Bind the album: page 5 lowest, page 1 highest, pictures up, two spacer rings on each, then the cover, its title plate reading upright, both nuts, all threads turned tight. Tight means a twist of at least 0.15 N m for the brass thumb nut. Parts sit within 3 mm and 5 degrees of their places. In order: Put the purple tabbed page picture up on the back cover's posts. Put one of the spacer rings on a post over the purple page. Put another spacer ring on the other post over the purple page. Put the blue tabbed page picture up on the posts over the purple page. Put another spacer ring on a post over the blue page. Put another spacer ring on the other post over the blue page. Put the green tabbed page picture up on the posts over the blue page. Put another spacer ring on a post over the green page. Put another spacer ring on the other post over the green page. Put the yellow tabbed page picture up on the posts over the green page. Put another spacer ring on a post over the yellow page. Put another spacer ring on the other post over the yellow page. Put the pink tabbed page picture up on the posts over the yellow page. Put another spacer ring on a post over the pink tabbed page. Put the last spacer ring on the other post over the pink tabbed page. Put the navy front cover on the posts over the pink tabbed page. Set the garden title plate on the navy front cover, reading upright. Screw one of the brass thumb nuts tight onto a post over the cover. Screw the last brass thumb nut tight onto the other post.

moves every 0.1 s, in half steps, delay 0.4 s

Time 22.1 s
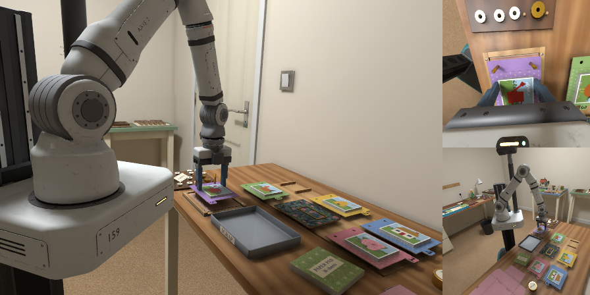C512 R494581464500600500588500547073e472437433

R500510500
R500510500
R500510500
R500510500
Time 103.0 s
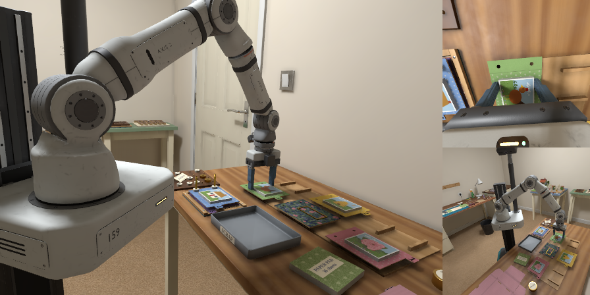C512 R537585483500600500588500547074e493458439

R500482500
R497466497
R483454487
R465450477
R441454465
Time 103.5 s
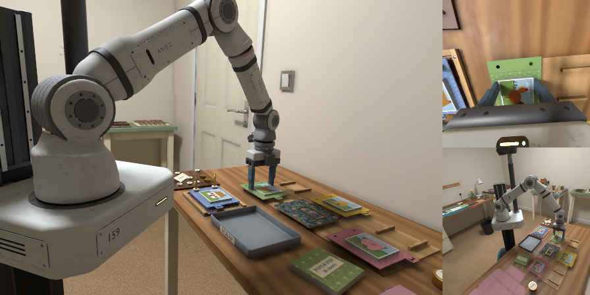C512 R537585483500600500588500547073e492458439

R423462454
R414470448
R413476445
R413480445
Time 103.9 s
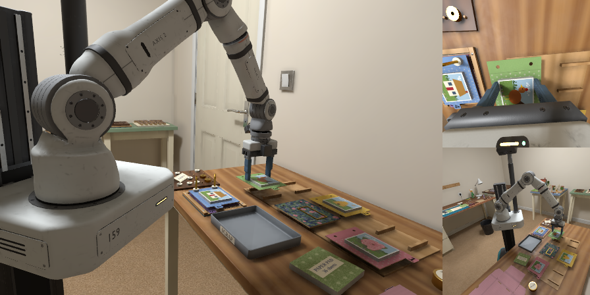C512 R532575480500600500588499547073e488450436

R416482448
R429488455
R443494465
R463504476
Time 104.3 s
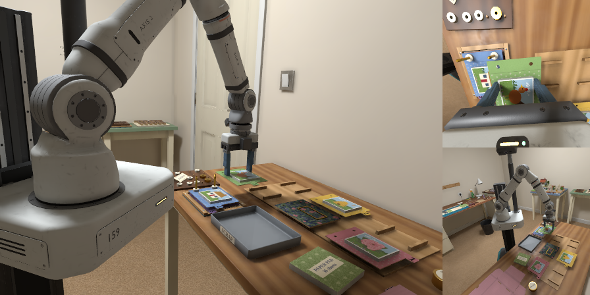C512 R513569469501600501588499547073e477437429

R481508487
R493508496
hold
hold
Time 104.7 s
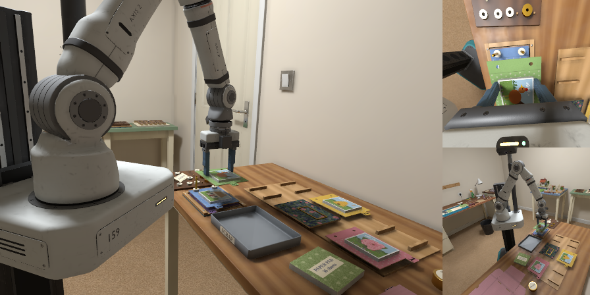C512 R499567460501600500588499547073e468429423

hold
hold
hold
hold
R500500502
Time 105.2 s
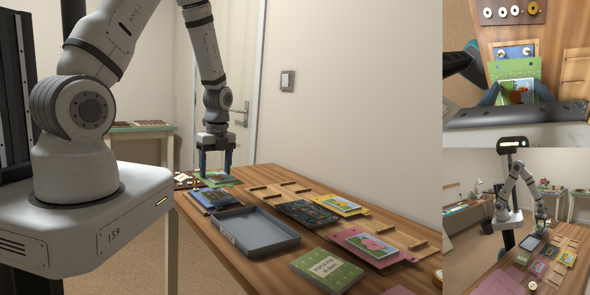C512 R497568459500600500588500547073e468429423

R497502505
R496504507
R496504509
R496502509
R496502509
R494504509
R494504509
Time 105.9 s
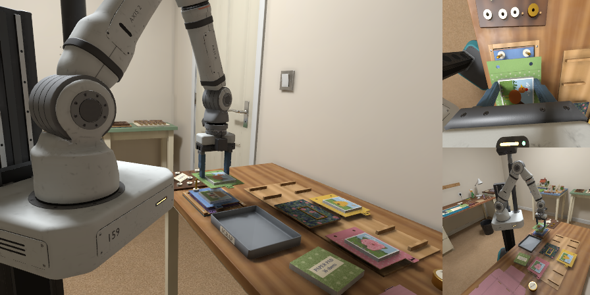C512 R496569460500600500588500547073e468430424

R496504509
R496504507
R497508505
R498510501
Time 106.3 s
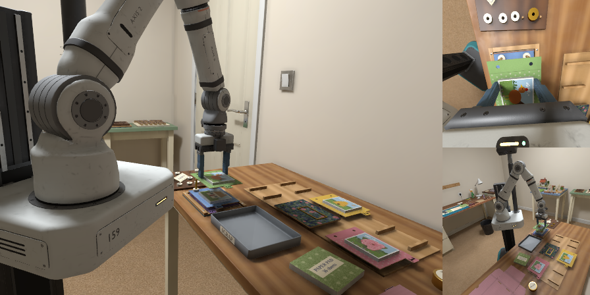C512 R495570462500600500588500547073e468430426

R500510500
R500510500
R500510500
R500510500
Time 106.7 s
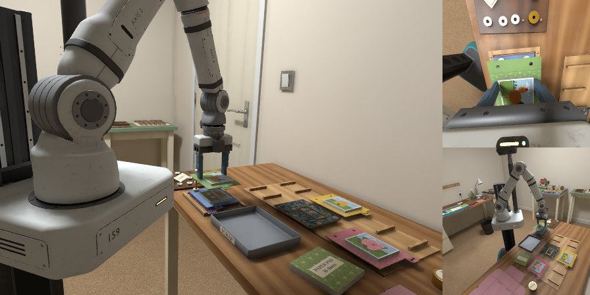C512 R495571464500600500588500547073e468431427

R500510500
R500510500
R500498500
hold
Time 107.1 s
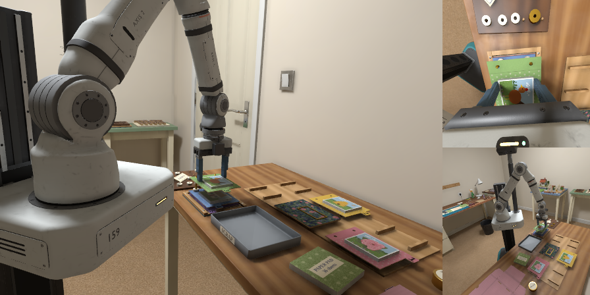C512 R495574464500600500588500547073e469433429

hold
hold
hold
hold
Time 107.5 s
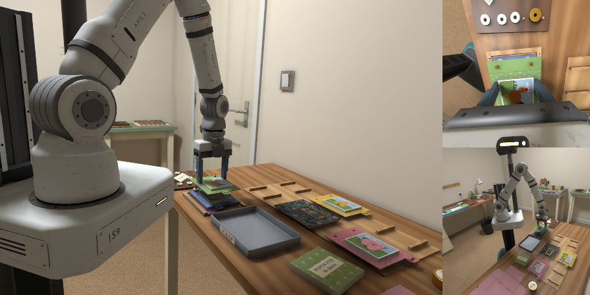C512 R495574464500600500588500547073e469434430

R500502500
R500502502
hold
R500500500
R500502498
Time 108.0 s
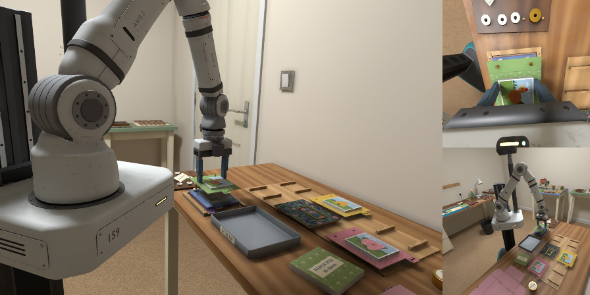C512 R495574464500600500588500547073e469433429

hold
hold
R502500500
hold
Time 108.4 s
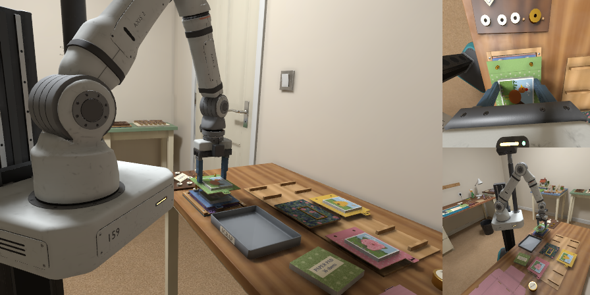C512 R494574464500600500588500547073e469434430

hold
hold
R498500500
hold
hold
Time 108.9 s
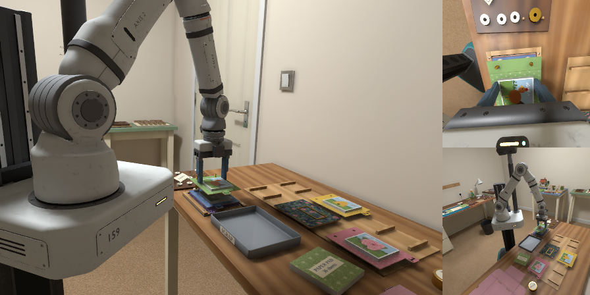C512 R495575464500600500588500547073e470434430

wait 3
R500502500
R500506500
R500510500
R500510500
R500510500
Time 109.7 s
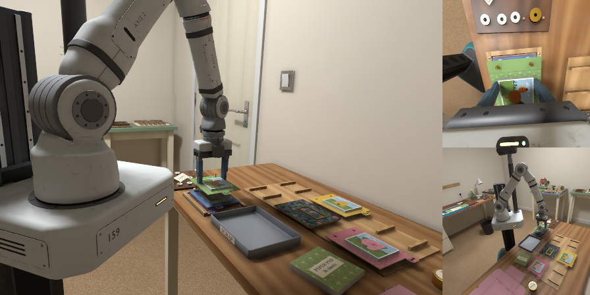C512 R495575464500600500588500547073e469434430

R500508498
R500508498
R500510500
R500510500
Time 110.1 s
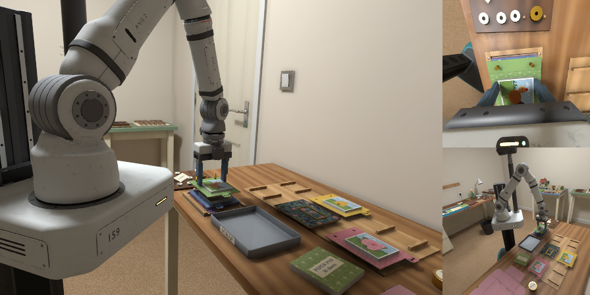C512 R495577464500600500588500547073e470435431

R500510500
R500510500
R500510500
R500508500
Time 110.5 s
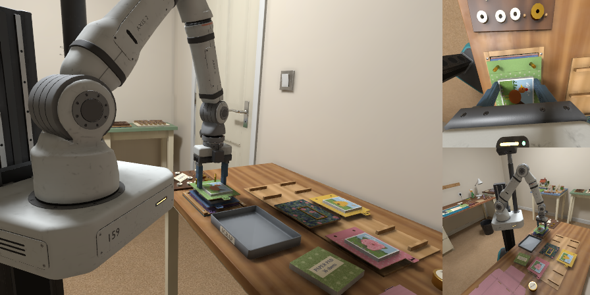C512 R495579464500600500588500547073e471437433

R500508500
R500506500
hold
R500502500
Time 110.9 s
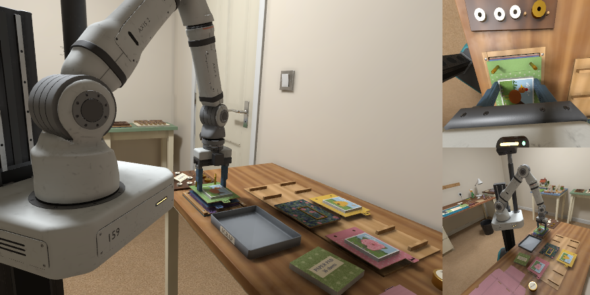C512 R495581464500600500588500547073e472438434

hold
R500500500
hold
hold
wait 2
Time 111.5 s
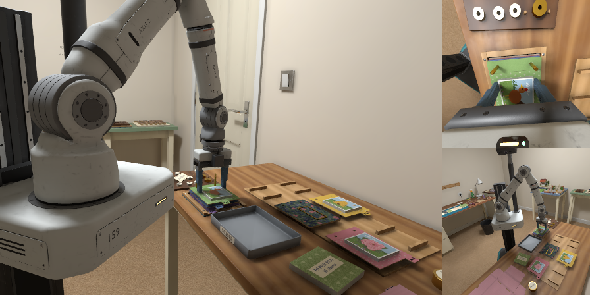C512 R495582464500600500588500547073e473439434

hold
R500500500500500500510
R500500500500500500509
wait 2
R500498500
R500482500
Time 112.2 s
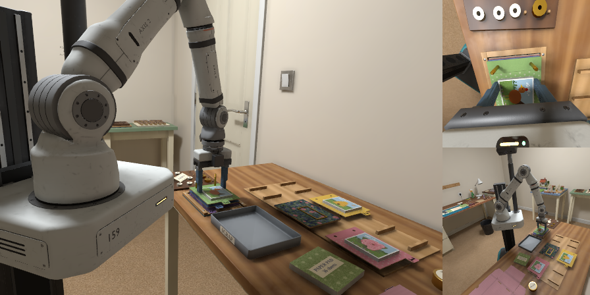C512 R495582464500600500588500547073e473438434

R500464500
R500448502
R497444505
R484454523
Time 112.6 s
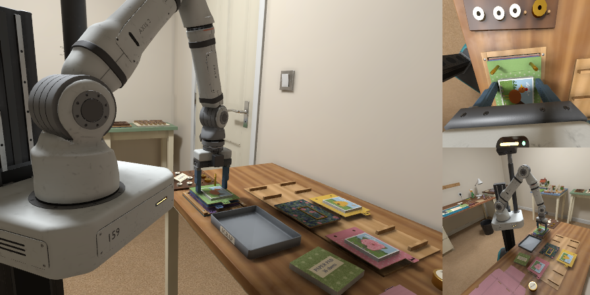C512 R495582464500600500588500547082e473438434

R470468544500502500500
R456486567500508500500
R446502583500510502500
R440512592500512502500
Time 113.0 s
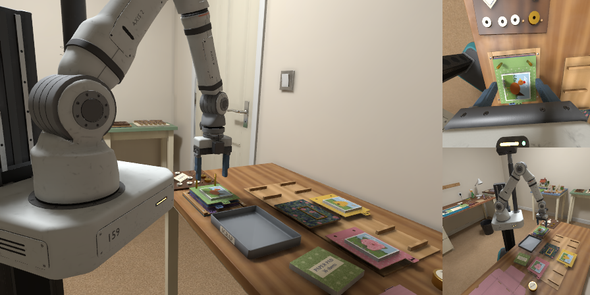C512 R494571465500600500588500547082e468432429

R439516594500512500500
R438518592502512500500
R440518592502512500500
R440520592500512500500
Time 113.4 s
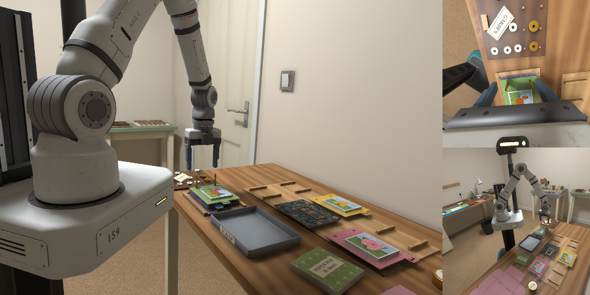C512 R484569480500600500591500542082e462433433

R440520590500512500500
R447522579502508500500
R457522565502504500500
R473520543
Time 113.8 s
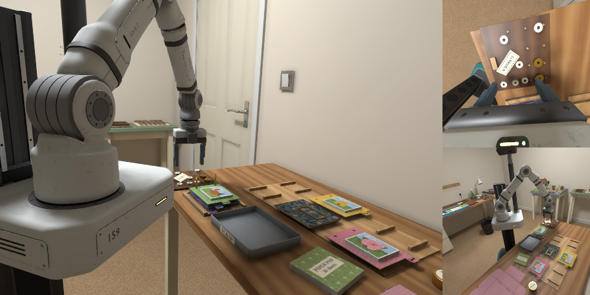C512 R472573501500600500594500534082e455440445

R486520521
R496512507
R500504502
hold
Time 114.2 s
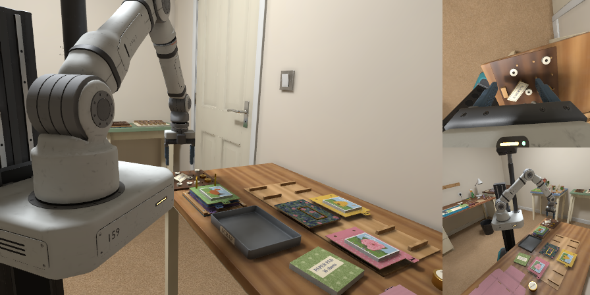C512 R461578517501600499596500529082e449449456

R500500498
hold
hold
R500502500500500500460
R500506500500500500460
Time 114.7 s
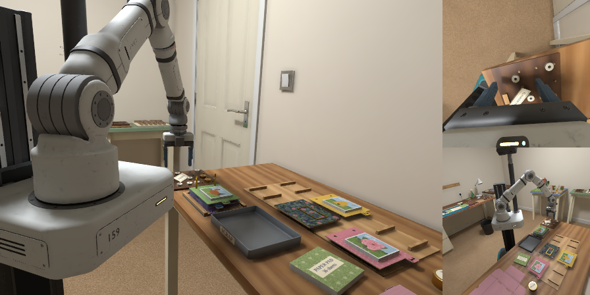C512 R460580519501600500596500529082e448452458

R500508498500500500460
R499508498500500500460
R499512498500500500464
R498516500
R500520500
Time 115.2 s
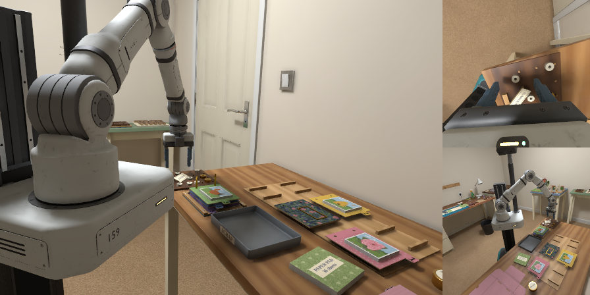C512 R460580518501600500596500529070e448452458

R500524500
R500524500
R500522500
R500512500
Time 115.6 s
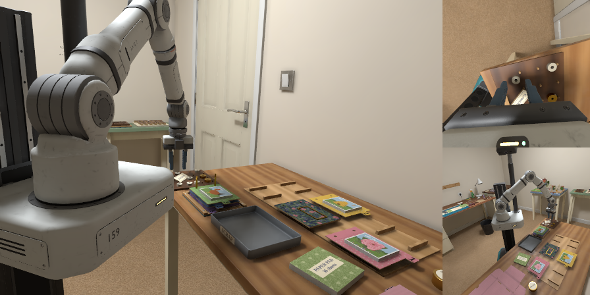C512 R460583518500600500596500529034e448454460

hold
hold
R500502500500500500486
hold
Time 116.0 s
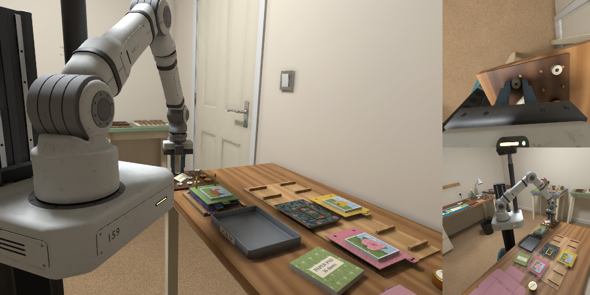C512 R460588518500600500596500529025e449457462

hold
hold
hold
hold
R502492500
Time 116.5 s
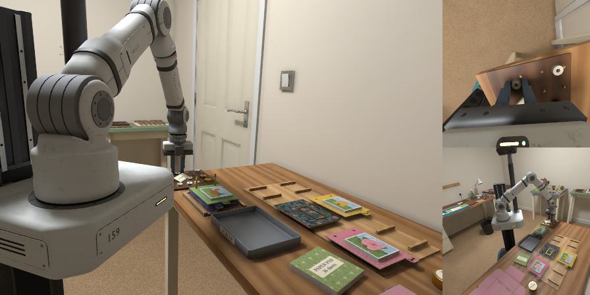C512 R460588518500600500596500529019e449457462

R502474500500500500504
R506454493
R515444483
R532444465500498500500
R551452445500494500500
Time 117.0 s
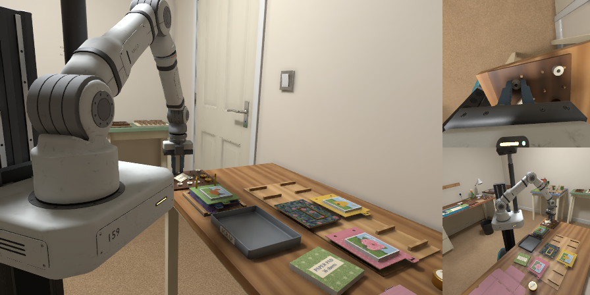C512 R460587518500600500596500529018e449457462

R565462430500490500500
R571472421500488500500
R574480420498486500500
R574482420498486500500
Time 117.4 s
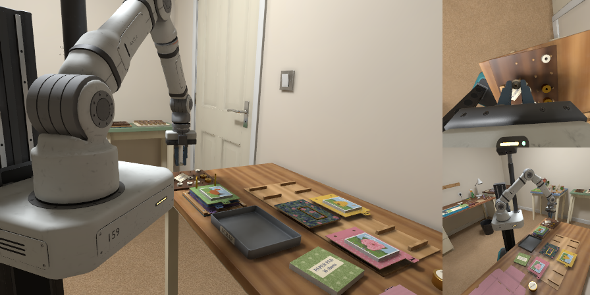C512 R465576513500600500595500530018e450449455

R574484420498486500500
R574486420500486500500
R568490426500488500500
R557494438499492498500
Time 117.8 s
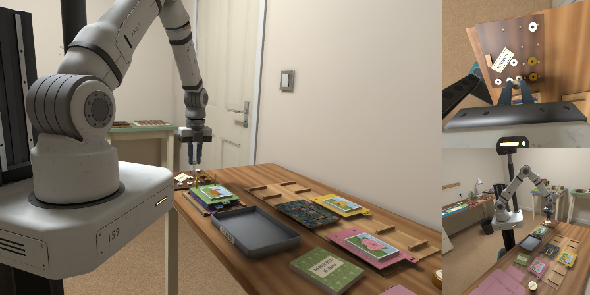C512 R480570496500600500592500539018e457440444

R539502458
R522510477
R509512490
hold
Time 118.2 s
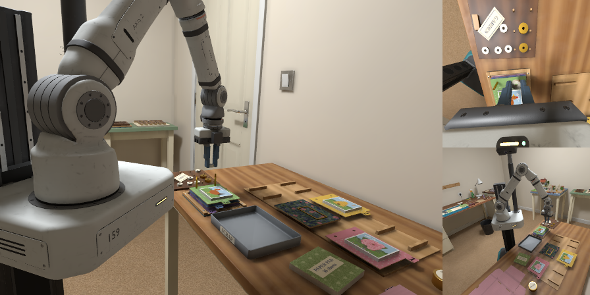C512 R494568479499600501588500547018e465434434

hold
hold
hold
hold
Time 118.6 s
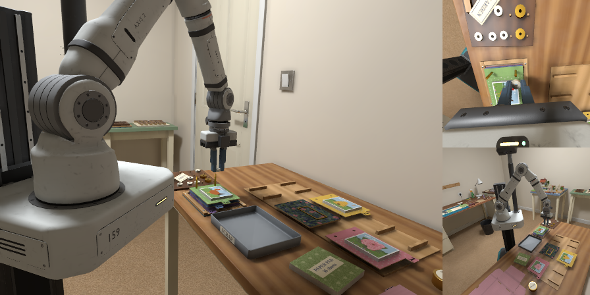C512 R499569474500600500588500548018e469434431

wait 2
R500502502
R497504505
R496506507
R496508507
R496508507
R496508507
R497508505
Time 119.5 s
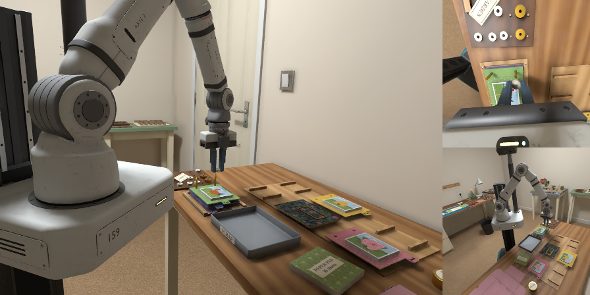C512 R498570475500600500588500548018e469435432

R498510501
R498510500
R500512500
R500512500
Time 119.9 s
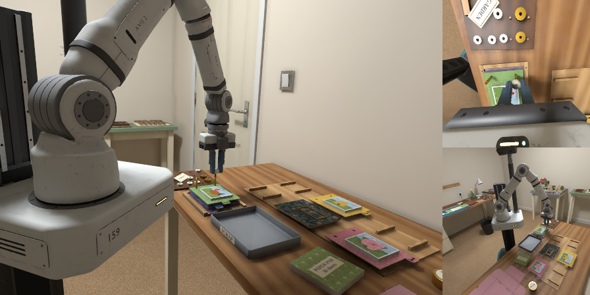C512 R498572476500600500588500548018e469436434

R500510500
R500510500
R500512500
R500512500
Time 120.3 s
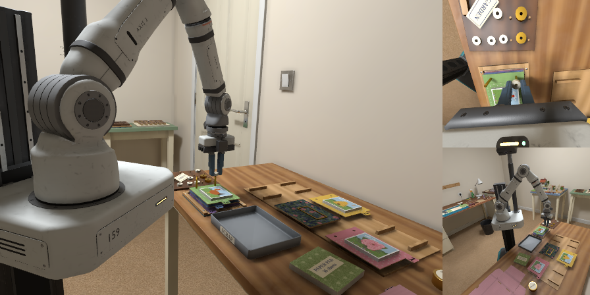C512 R497574477500600500588500548018e469437435

R500510500
R500510500
R500512500
R500512500
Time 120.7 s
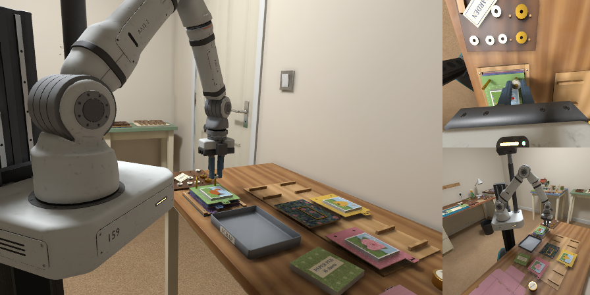C512 R497576477500600500588500548018e470439437

R500510500
R500510500
R500512500
R500512500
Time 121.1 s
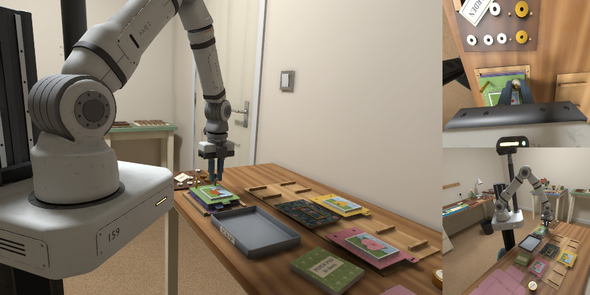C512 R497579477500600500588500548018e471440438

R500510500
R500508500
hold
hold
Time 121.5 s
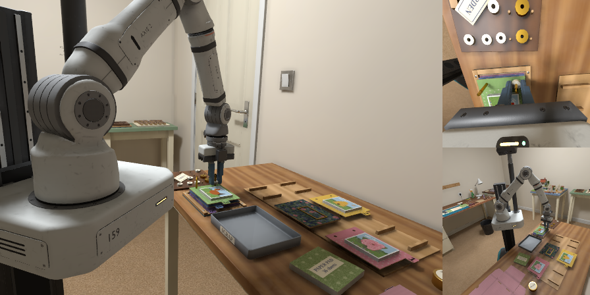C512 R497582477500600500588500548018e472442439

R500502500500500500510
R500502500500500500507
hold
R499502498
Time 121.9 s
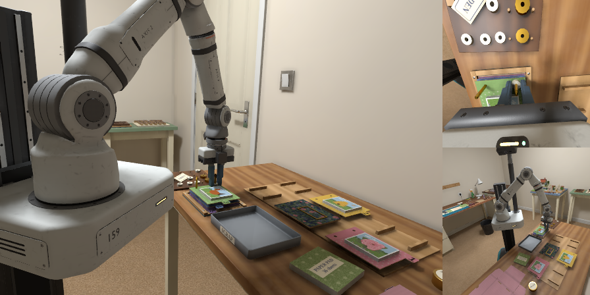C512 R497583477500600500588500548018e473443440

R500498498
R500484498
R500466500
R498446501
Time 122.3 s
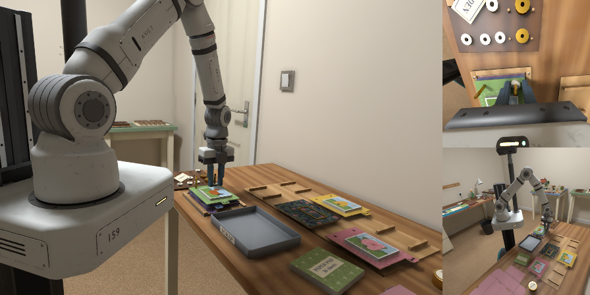C512 R497583477500600500588500548025e473443440

R496438501
R484448504
R468466511
R446492519
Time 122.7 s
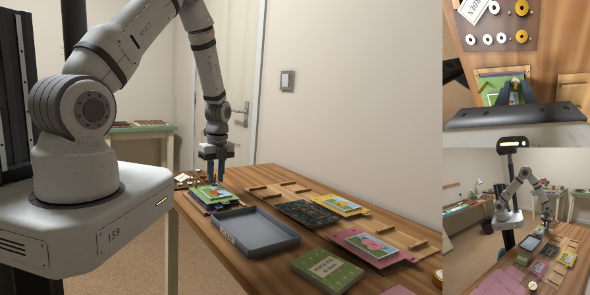C512 R497578477500600500588500548025e471441438

R426512525
R413524528
R408532529
R418540525
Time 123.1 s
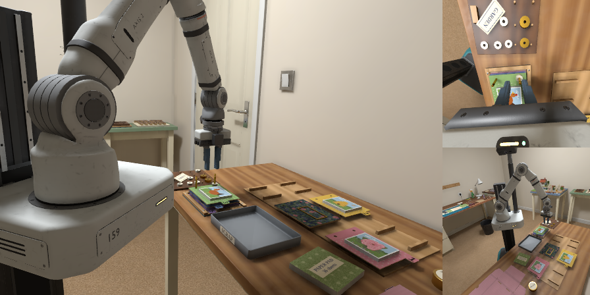C512 R491569479501600500588500548025e464434434

R433542522
R459538515501500502500
R482530508
R496518501
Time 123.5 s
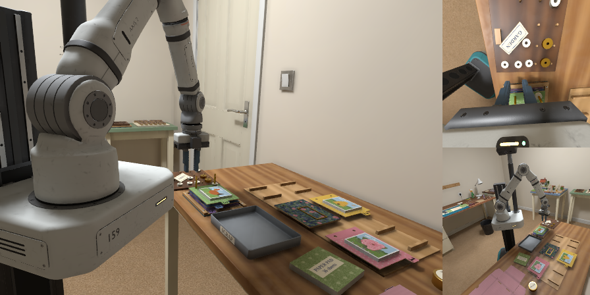C512 R474575484501600499588500548025e457436439

R498506500
hold
hold
hold
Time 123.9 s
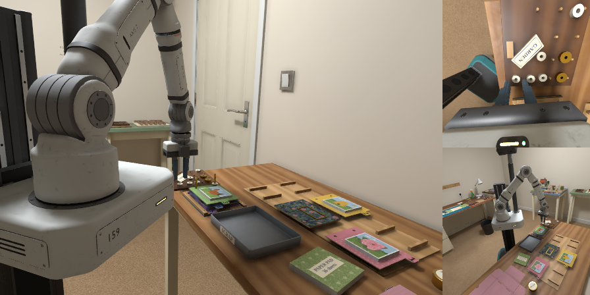C512 R466582487500600500588500548025e454441446

R500508500
R500516502
R500520502
R500520502
R498520500
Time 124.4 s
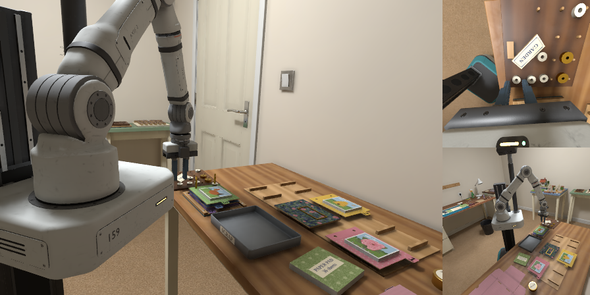C512 R466582487500600500588500548025e454441447

R500518500
R500510500
hold
hold
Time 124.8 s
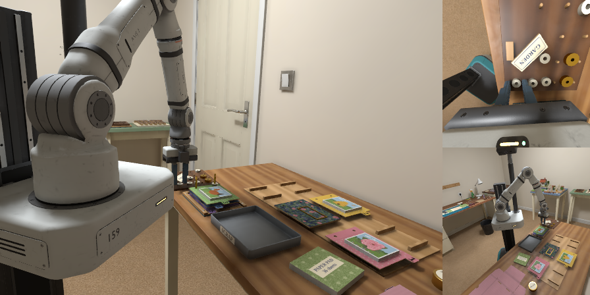C512 R466587488500600500588500548025e454444450

R500502500500500500486
hold
hold
hold
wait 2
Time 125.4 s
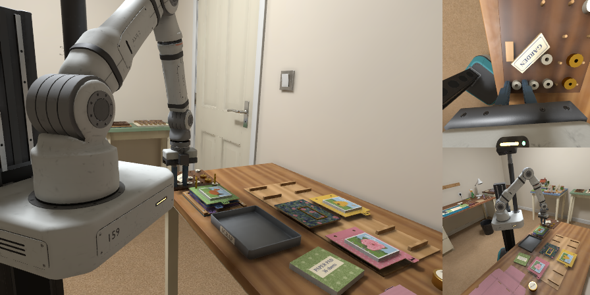C512 R466588488500600500588500548025e455446451

R500492500
R500478500
R503458495
R509440490
R522436477
